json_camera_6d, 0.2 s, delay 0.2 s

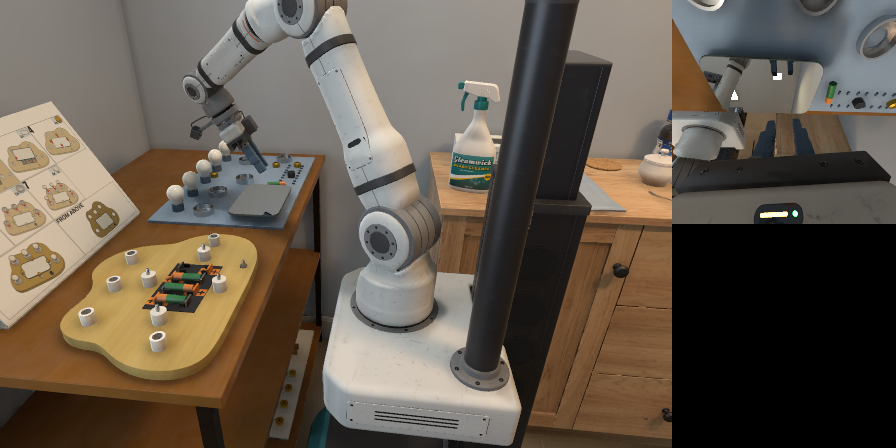R -181 -142 1096, 51 76 40, -4 -44 90, 24. Base. Camera 1261, 0 -89 -46
{"arm": {"position": [-0.181, -0.142, 1.096], "rotation": [-0.857, 0.475, 0.201, -0.036, -0.444, 0.895], "gripper": 0.024}, "base": [0.000, 0.000, 0.000]}

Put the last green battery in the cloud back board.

{"arm": {"position": [-0.161, -0.152, 1.192], "rotation": [-0.821, 0.534, 0.200, -0.075, -0.448, 0.891], "gripper": 0.024}, "base": [0.000, 0.000, 0.000]}
